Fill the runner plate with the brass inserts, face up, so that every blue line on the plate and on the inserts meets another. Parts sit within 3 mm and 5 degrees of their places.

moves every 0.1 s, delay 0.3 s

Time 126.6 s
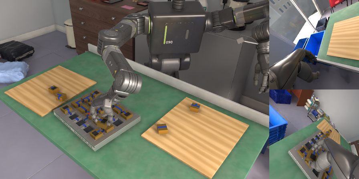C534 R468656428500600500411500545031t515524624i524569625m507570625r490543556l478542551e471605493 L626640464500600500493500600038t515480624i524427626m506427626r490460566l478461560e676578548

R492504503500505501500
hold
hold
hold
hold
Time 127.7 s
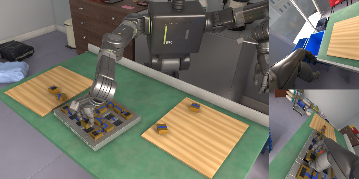C534 R452658431500600500430500571031t515524624i524569625m507570625r490543556l478542551e474608492 L626641464500600500493500600038t515480624i524427626m506427626r490460566l478461560e676579548

R500502502500501500500
R500507501
R500509501500501500500
R500507502
R500505502
R500505502
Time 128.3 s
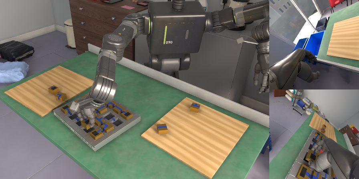C534 R452659431500600500430500572031t515524624i524569625m507570625r490543556l478542551e475609491 L626640464500600500493500600038t515480624i524427626m506427626r490460566l478461560e676579548

R500505502
R500505502
hold
hold
hold
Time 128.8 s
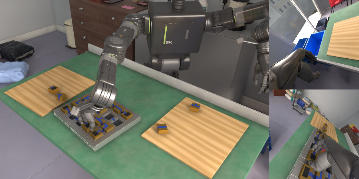C534 R452664431500600500431500572031t515524624i524569625m507570625r490543556l478542551e476612491 L626640464500600500493500600038t515480624i524427626m506427626r490460566l478461560e676579548

R500500503t502512497i500494499m499494498
Rt500501500i500500501m500499500
Rt500499500i500501500m500501500
Rt499499500i500502500m500502500
Rt500499500i500503500m500503500
Rt500498500i500503500m500503500
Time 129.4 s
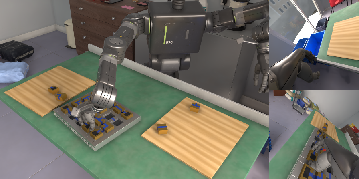C534 R452665431500600500431500572031t515524624i524570625m506570625r490543556l478542551e476612491 L626641464500600500493500600038t515480624i524427626m506427626r490460566l478461560e676579548

hold
Ri499503500m500502500
Rt499498500
R499499502t499497500
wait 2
R500493502m500499500
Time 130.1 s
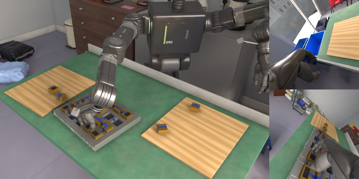C534 R452665431500600500431500572038t515521624i523574626m507574625r490543556l478542551e476612491 L626641464500600500493500600038t515480624i524427626m506427626r490460566l478461560e676579548

R500484503500499500500i501500499
R507477504499495500500t500499500i501499500r500500501e483481505
R518476507500490500500t501501500r500497503l500499501e476476511
R526476510500487500500r500498506l501498505e478472511
R534479513500484499500r500499504l500499504e483472510
